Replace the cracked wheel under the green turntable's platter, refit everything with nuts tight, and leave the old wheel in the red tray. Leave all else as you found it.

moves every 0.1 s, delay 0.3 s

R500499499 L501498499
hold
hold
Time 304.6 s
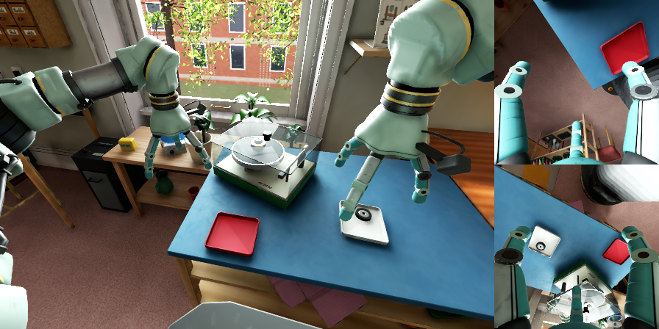C536 R555566323500600500404500527142t500418647i571541647m429541647e611526285 L457583369500600500596500473142t500582647i571459647m429459647e404536324 E515537

hold
R501499498 L500499498
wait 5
B501501503
B503502512
B505505525
B508507539
B510510550
B512512560
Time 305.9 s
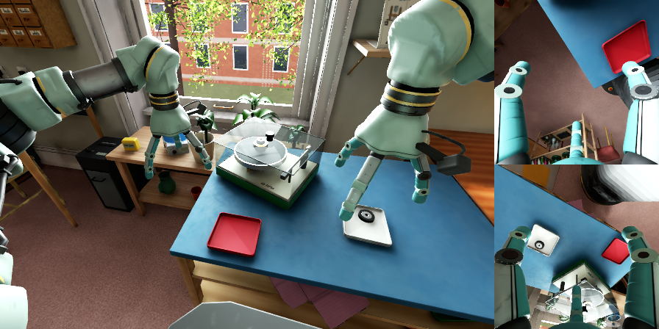C536 R555566323500600500404500527142t500418647i571541647m429541647e612526284 L457583369500600500596500473142t500582647i571459647m429459647e404536325 E515537

B514514568
B515514575
B516515579
B516516581
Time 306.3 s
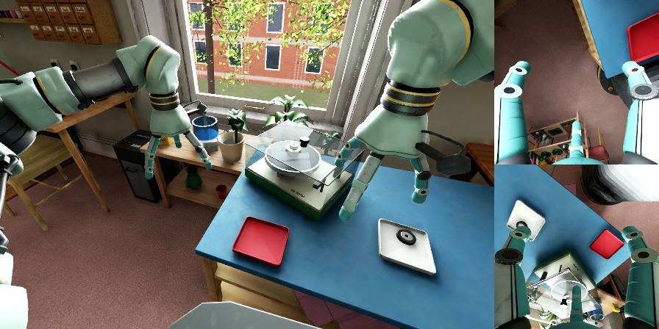C536 R555566323500600500404500527142t500418647i571541647m429541647e611526285 L457584369500600500596500473142t500582647i571459647m429459647e403536324 E515537

B516517581
B515516578
B515515574
B514513567
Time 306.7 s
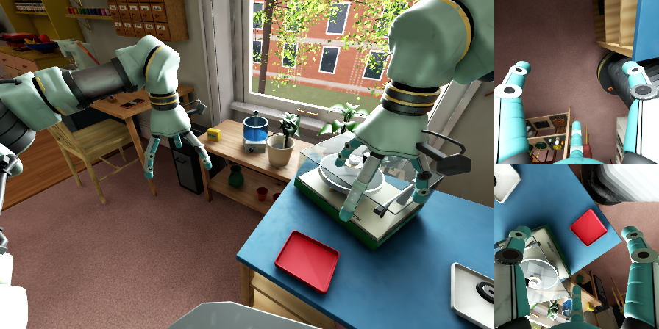C536 R555566323500600500404500527142t500418647i571541647m429541647e611526285 L457583368500600500596500474142t500582647i571459647m429459647e403536324 E515537

B512511559
B509509548
B507507536
B505505523
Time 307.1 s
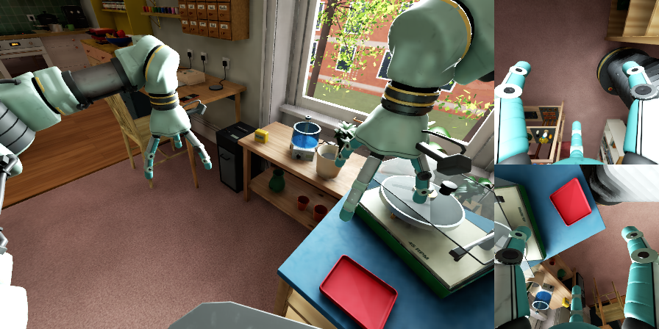C537 R555566322500600500404500527142t500418647i571541647m429541647e612526285 L457584368500600500596500474142t500582647i571459647m429459647e404536324 E515537

B503502511
hold
hold
hold
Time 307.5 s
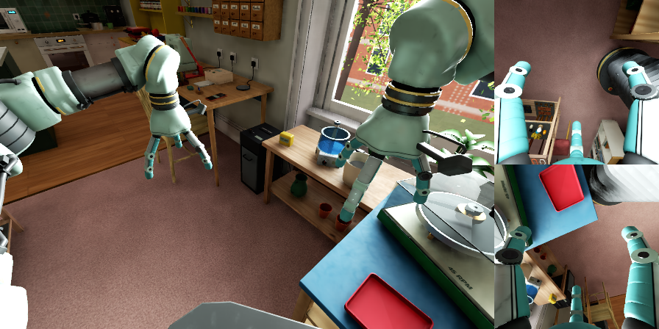C536 R555566322500600500404500527142t500418647i571541647m429541647e612526284 L458583368500600500596500473142t500582647i571459647m429459647e404536324 E515537

hold
hold
R500499499 L500499499 E493500
E470501
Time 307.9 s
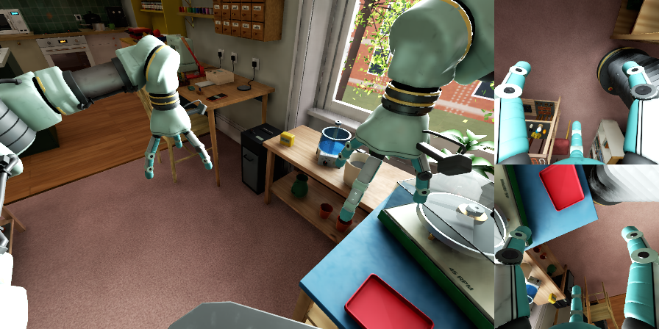C536 R555566323500600500404500527142t500418647i571541647m429541647e611526285 L457583369500600500596500473142t500582647i571459647m429459647e403536324 E515537

E438502
E408503
E394504
E401504
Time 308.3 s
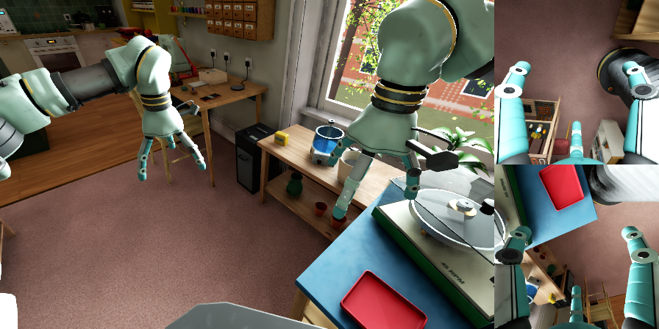C537 R546566327500600500402500518142t500418647i571541647m429541647e606526295 L445583364500600500598500483142t500582647i571459647m429459647e395536315 E510537

E428503
hold
hold
hold
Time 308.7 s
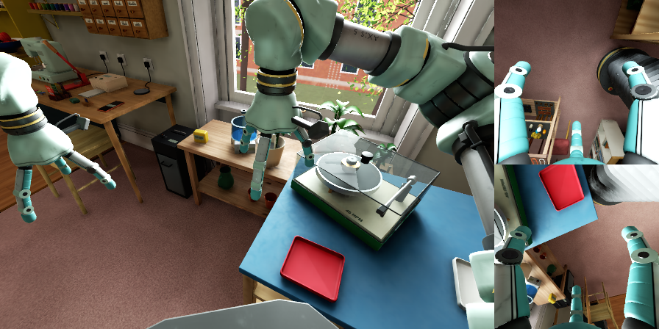C537 R508565337500600500402500481142t500418647i571541647m429541647e575526329 L400583334500600500598500519142t500582647i571459647m429459647e372536271 E488538

hold
hold
hold
R507500502t500502500i499499500m501499500 L501498499500504500500t500498500i498501500m502501500
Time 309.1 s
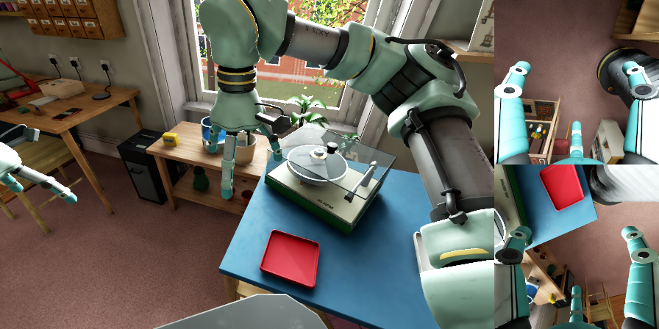C538 R498565337500600500404500472142t500418647i571541647m429541647e566526335 L391583324500600500596500529142t500582647i571459647m429459647e369536258 E483538

R514501506t500510500i492495500m508495500 L501497499500509500500t500490500i491505500m509505500
R524503512t500512500i490494500m510494500 L501496499500516500500t500488500i490506500m510506500
R532504517t500510500i491495500m509495500 L502496499500522500500t500490500i490506500m510506500
R540505521t500507499i491495499m509495499 L502495499500528500500t500493500i491505500m509505500
R545506524t500506500i491495500m509495500 L502495499500532500500t500494500i490505500m510505500
R547507526t500505500i491495500m509495500 L501495500501535500500t500495500i490505500m510506500
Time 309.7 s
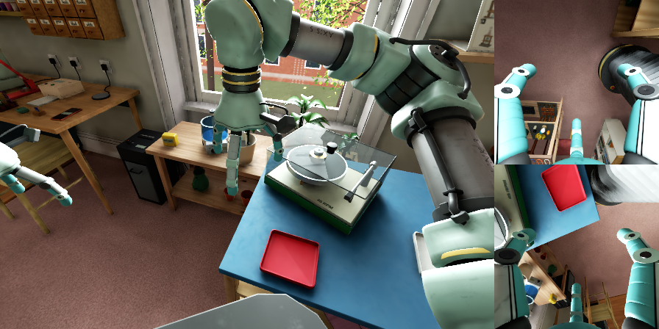C538 R502566340500600500404500471126t500429647i562535647m438535647e571527335 L391583324500600500598500519126t500571647i561465647m439465647e369535258 E483538

R548507527t500506500i490494500m510494500 L501495499501535500500t500494500i490506500m510506500
R549507527t500507500i490494500m510494500 L500496499500532500500t500493500i491506500m510506500
R549507526t500508500i490494500m510494500 L500496499500528500500t500492500i490506500m510506500
R549507526t500508500i490494500m510494500 L501496499500521500500t500492500i490506496m510506496
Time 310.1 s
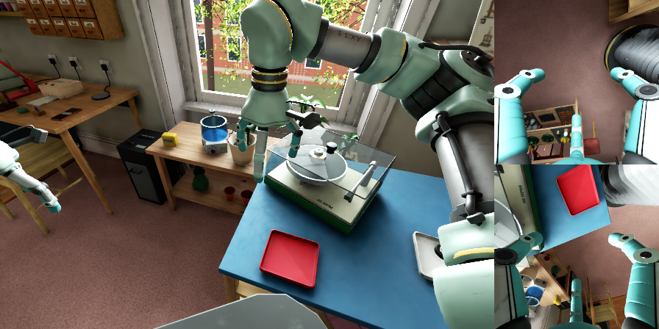C538 R513568346500600500404500471107t500436647i552530647m448530647e580528333 L391582324500600500600500491106t500564647i551470647m449470647e369533258 E483538

R548507526t500508500i490494500m510494500 L501497499500515500500t500491499i490506492m510506491
R544506524t500508500i489494500m511494500 L501497499500509500500t500491500i490506488m511506487
R539506521t500509500i490494500m510494500 Lt500490498i490506490m510506490
R531504516t500512500i495497500m505497500 Lt500488492i496502494m504502494
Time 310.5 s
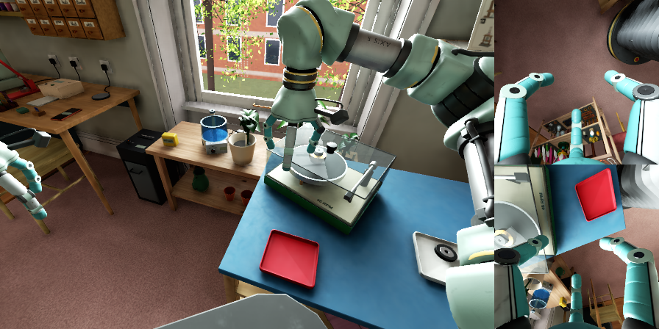C538 R527570354500600499404499472082t500445647i540523647m460523647e591530329 L391581324500600500592500461081t500555647i539477646m461478646e369532257 E483538

R522503512t500512500i496498500m504498500 L500499499t500488489i497502497m503502498
R513501507t500512500 Lt500489489i497502499m502501500
R507500503t500511497i483490494m517490494 Lt500490495i496502498m505503498
Rt500503500i499500500m501500500 Lt500487497i483510490m518511489
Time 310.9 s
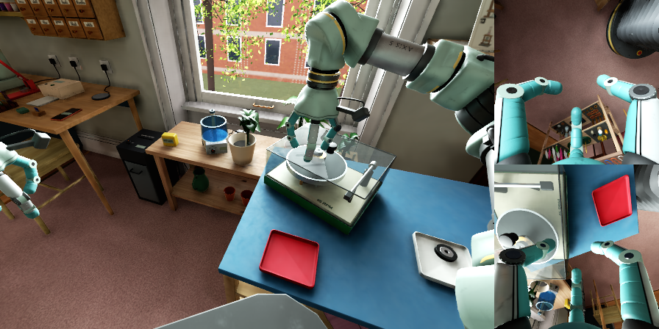C538 R540573361500600500404499472057t500457647i529516647m471517647e598531325 L391581324500600500589499454053t500541644i527484634m474485633e369531257 E483538

Rt500500501 Lt500503501i499500500m500500501
Rt500499501 Lt500504499i504498503m495497503
Lt500501498i506496504m493496504
Lt500498499i504498502m496498502
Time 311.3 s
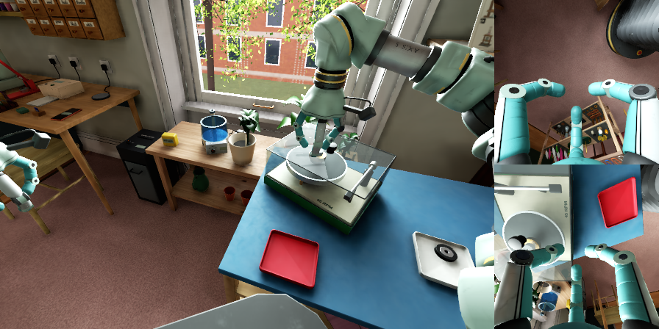C538 R543573363500600500404500471034t500470645i520511644m480511644e600531324 L391581324500600500589499454032t500526634i520488630m481489630e369531258 E483538

Lm498499501
R500498498 L501498498
R500497498 L501497498
hold
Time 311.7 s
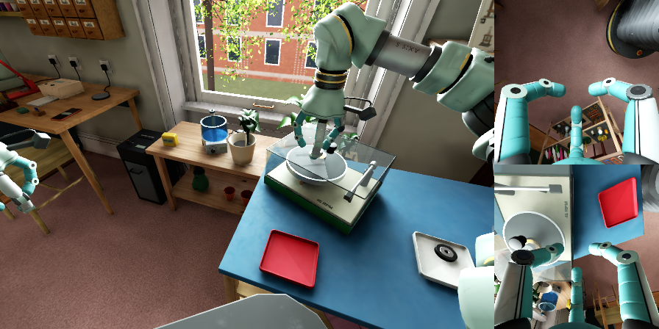C538 R543573363500600500404500472045t500469646i526516647m474516647e600531324 L391581324500600500589499454039t500528633i524486633m476487633e369531258 E483538

hold
hold
hold
R506501505 L500499499
R513504513
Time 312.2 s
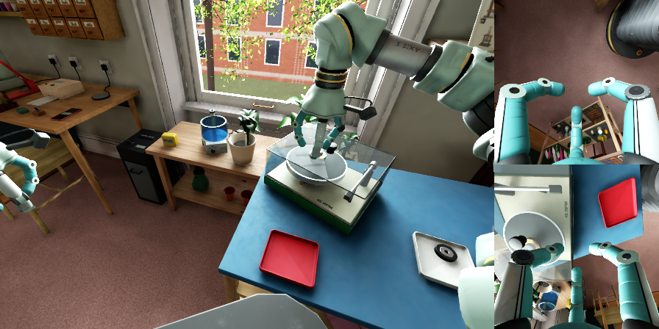C538 R543573363500600500404500472045t500469646i526516647m474516647e600531324 L391580324500600500589499454040t500528633i524486633m476486633e369531257 E483538

R523508524
R530511533
R534512538
R536512541
R537512541
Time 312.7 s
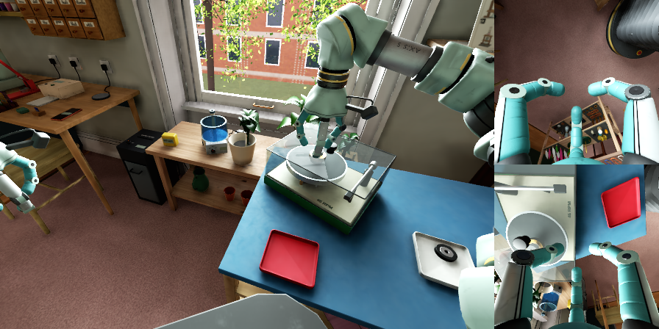C538 R546574366500600500404500471045t500469646i526516647m474516647e600531324 L391580324500600500589499454040t500528633i524486633m476486633e369531257 E483538

R536512539
R530511533
R524508525
R515504515
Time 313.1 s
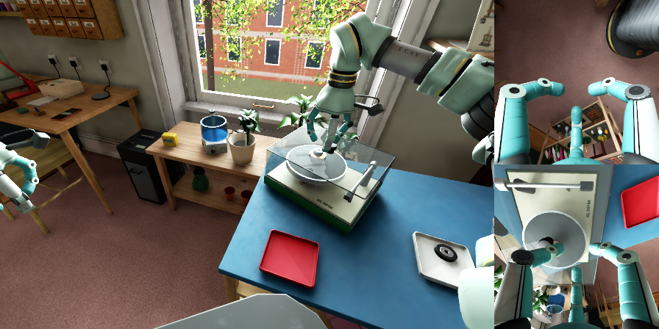C538 R558578380500600499404499471045t500469646i527516647m474516647e599533325 L391580324500600500589499454040t500528633i524486633m476486633e369531257 E483538

hold
hold
hold
hold
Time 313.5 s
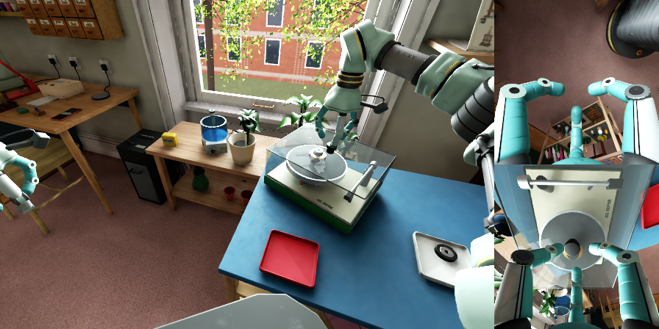C538 R565581387500600499404499472045t500469646i527516647m474516647e598534326 L391580324500600500589499454040t500528633i524486633m476486633e369531257 E483538

R500508500
R501518500
R501526500
R501527500
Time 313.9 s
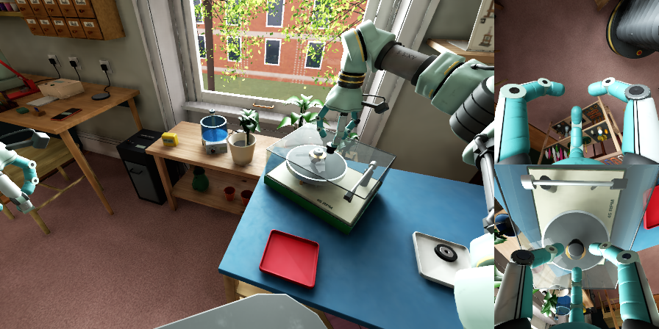C538 R565581388500600500404500471045t500469646i527516647m474516647e598534326 L391580324500600500589500454040t500528633i524486633m476486633e369531257 E483538

R500523499
R500517499
R500510499
hold
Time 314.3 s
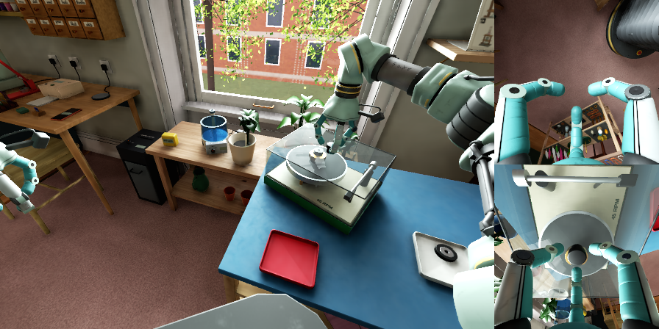C538 R566589389500600500404500471045t500469646i527516647m473516647e599538326 L391580324500600500589499454040t500528633i524486633m476486633e369531257 E483538

hold
hold
R501501498t500504500i497499500m503498500
R502498498i496498500m504498500
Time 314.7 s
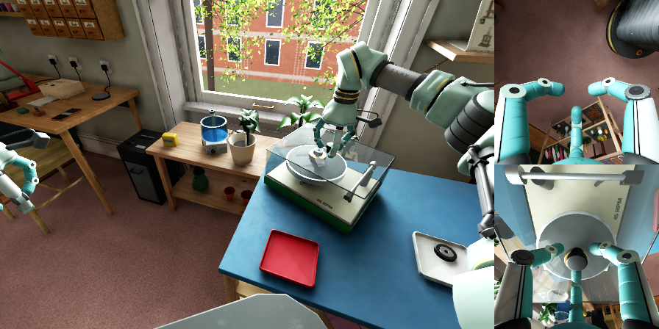C538 R566591389499600500404500472045t500469646i526515646m473515646e599540327 L391580324500600500589500454040t500528633i524486633m476486633e369531258 E483538

R502497497t500504500
Rt500504500i496498500m504498500
Rt500504500i496498500m504498500
Rt500504500i496498500m504498500
Rt500504500i496498500m504498500
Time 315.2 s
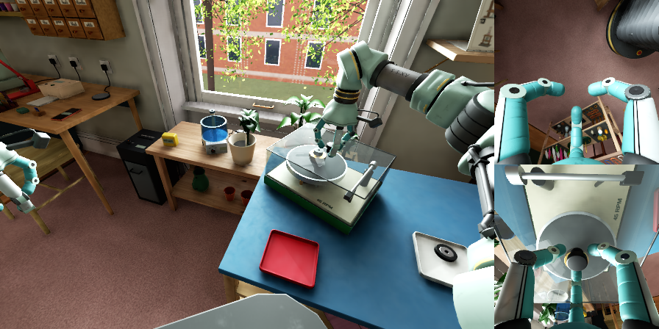C538 R566591389500600500404500472038t500473646i524514646m476514646e599540327 L391580324500600500589499454040t500528633i524486633m476486633e369531257 E483538

R500498499t500504500i496498500m504498500
Rt500504500i496498500m504498500
Rt500504500i496498500m504498500
Rt500504500i498499500m500499500
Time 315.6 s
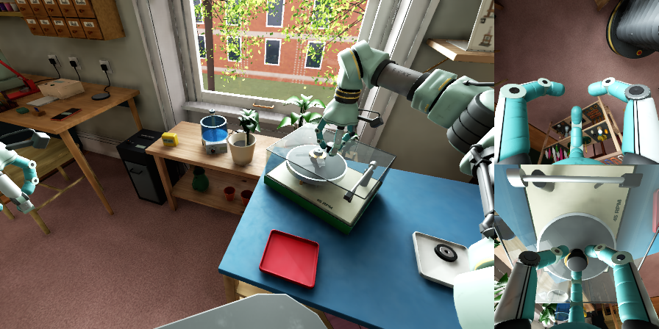C538 R566591388500600500404500472028t500478646i519511646m481511646e600540326 L391580324500600500589500454040t500528633i524486633m476486633e369531257 E483538

Rt500508496i489493494m511493494
Rt500525484i468481475m532481475
Rt500538469i456474451m544475452
Rt500540465i455474444m546474445
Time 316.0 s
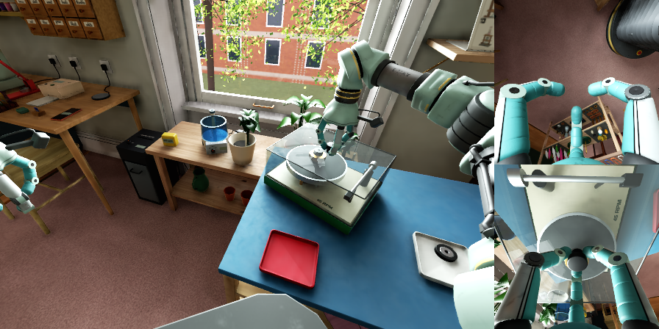C538 R566591388500600500404500472021t500482647i516510647m483510647e600540326 L391580324500600500589499454040t500528633i524486633m476486633e369531257 E483538

Rt500539466i455474445m545475446
Rt500538468i455474446m545475447
R499494498501500499500t500537468
hold
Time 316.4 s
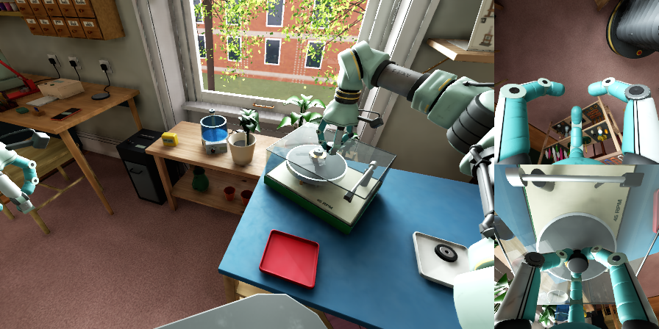C538 R566591388499600499404499471015t500486644i514508645m486508644e600540326 L391580324500600500589499454040t500528633i524486633m476486633e369531257 E483538

hold
hold
hold
R500496499
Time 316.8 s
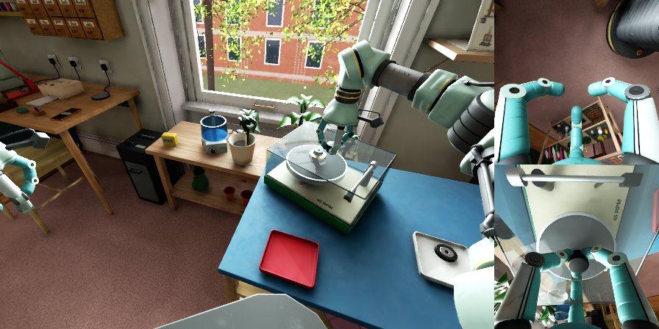C538 R566591388499600500404499471014t500487644i514508645m486508644e600540326 L391580324500600500589500454040t500528633i524486633m476486633e369531257 E483538

R500493499
R500488499
R500478498
R500468498
R501455498t500536470i454474445
R501444498
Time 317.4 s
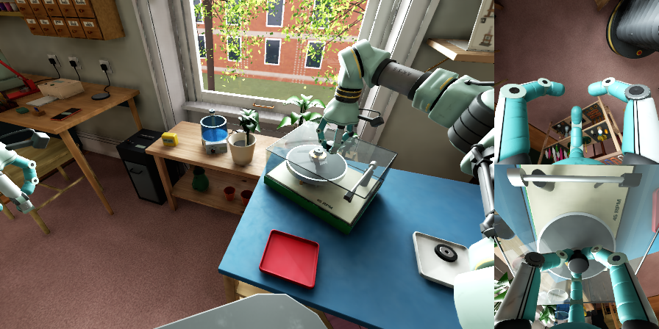C538 R566589388499600500404499471014t500487643i514508645m486508645e600539326 L391580324500600500589499454040t500528633i524486633m476486633e369531257 E483538

R500436498
R498434497
R496438489
R494445478
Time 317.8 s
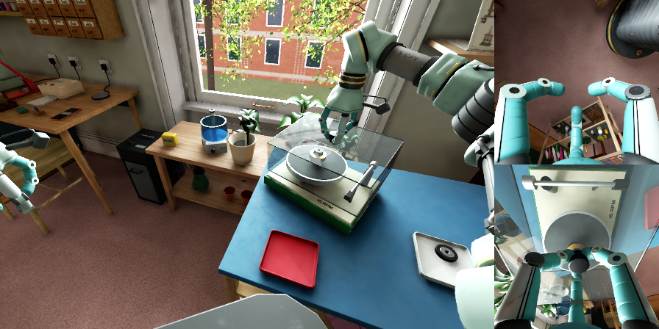C538 R566577388500600500404500472014t500487643i514509645m486508645e597530325 L391580324500600500589500454040t500528633i524486633m476486633e369531257 E483538

R491461463
R488475451
R486488443
R485494440t500535471i454475444m546475446
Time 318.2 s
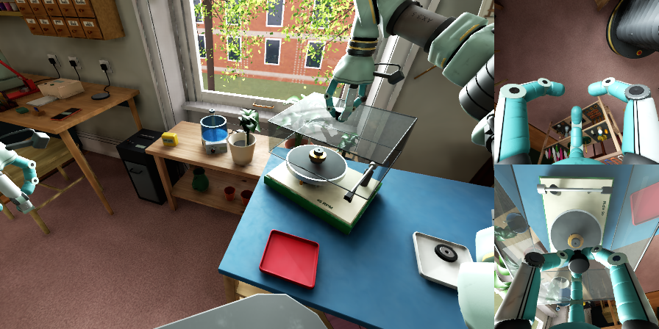C538 R566562386500600500404500471014t500487643i514509645m486508645e594522324 L391580324500600500589499454040t500528633i524486633m476486633e369531257 E483538

R485497439
R484497439
R485497439
R485497441
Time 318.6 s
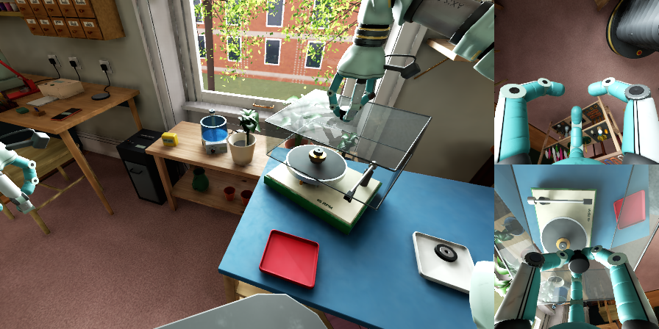C538 R561556369500600501404500471014t500487643i514509645m486509645e604521316 L391580324500600500589500454040t500528633i524486633m476486633e369531257 E483538

R487497449
R490497460
R494497475
hold
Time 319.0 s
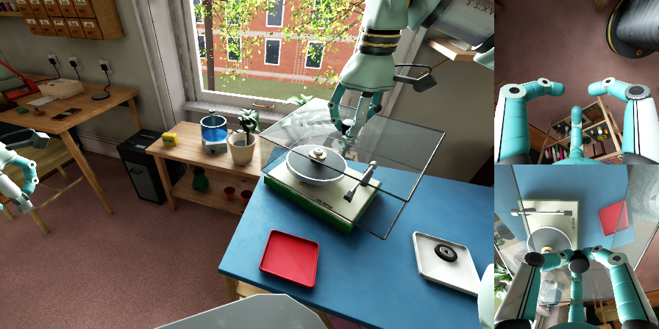C538 R557556354500600501404500471014t500488643i514509645m486509645e609523313 L391580324500600500589499454040t500528633i524486633m476486633e369531257 E483538

hold
hold
hold
hold
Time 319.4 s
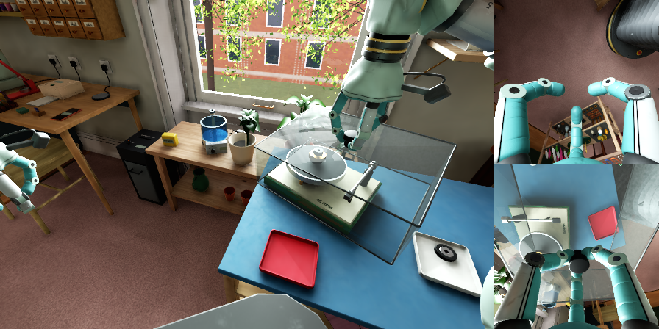C538 R554556344500600500404500471014t500488643i514509645m486509645e611524312 L391580324500600500589499454040t500528633i524486633m476486633e369531257 E483538

Rt500534473i454475443m546476446
R499498498
R499499498
hold
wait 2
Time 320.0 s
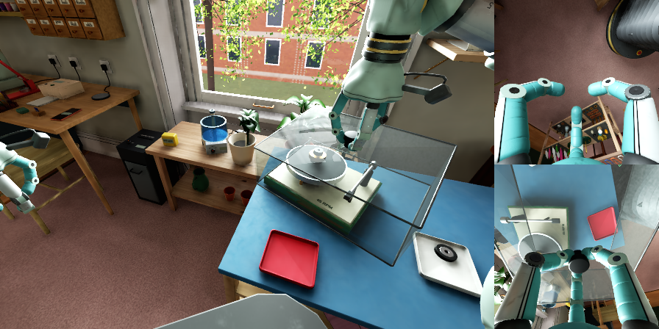C538 R554557344500600500404500471014t500487643i514509645m486509645e611524312 L391580324500600500589499454040t500528633i524486633m476486633e369531257 E483538

hold
B500500498
B500500492
Ri454475441m546476445 B500500483
B500500475
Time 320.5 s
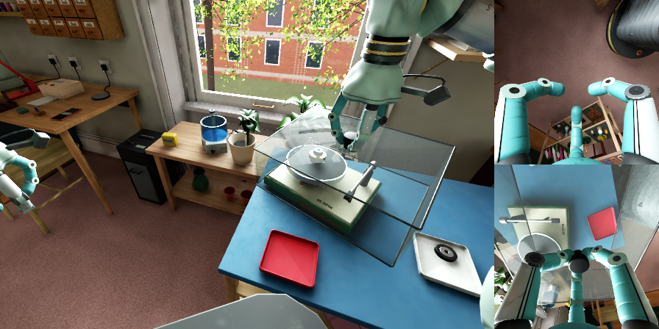C538 R554557344500600500404500471014t500487643i514509645m486509645e612524312 L391580324500600500589500454040t500528633i524486633m476486633e369531257 E483538

B500500467
B500500460
B500500452
B500500446
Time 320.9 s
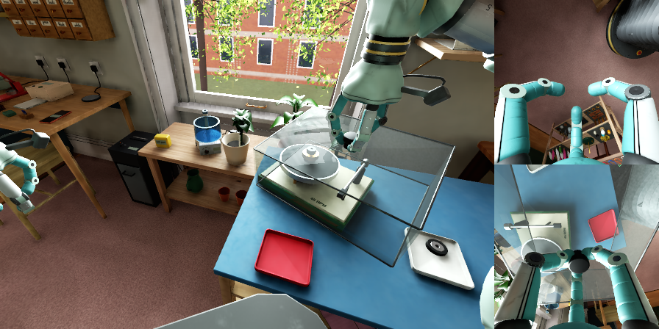C538 R554557344500600500404500471014t500488643i514509645m486509645e613524311 L391580324500600500589499454040t500528633i524486633m476486633e370531259 E483538

B500500439
B500500433
B500500428
Rt500533474 B500500424
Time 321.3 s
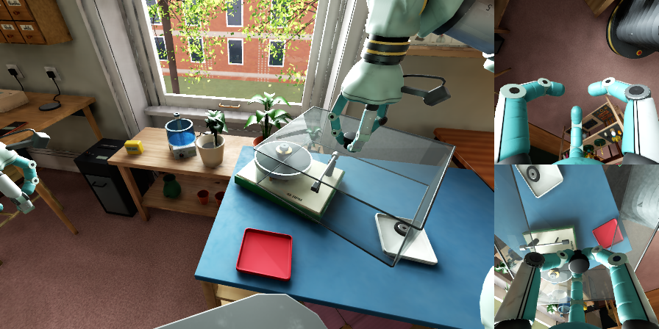C538 R554557344500600500404500471014t500487643i514509645m486509645e612524312 L391580324500600500589499454040t500528633i524486633m476486633e369531257 E483538

B500500420
B500500417
B500500414
B500500413
